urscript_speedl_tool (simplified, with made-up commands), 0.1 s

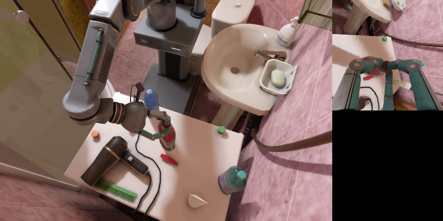R -10 566 259, 82 57 6, 35 -41 -84, 16, tips 0 -20 145, 6 4 139, -16 14 146. Camera 741, -2 88 48, 100 2 0

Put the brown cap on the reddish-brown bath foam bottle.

speedl(in_tool([0.004, -0.005, 0.003, -0.63, -0.33, 0.50]), a=5)
rq_move(222)
set_thumb([0.000, 0.000, 0.000])
set_index([0.000, 0.000, 0.000])
set_middle([0.000, 0.000, 0.000])
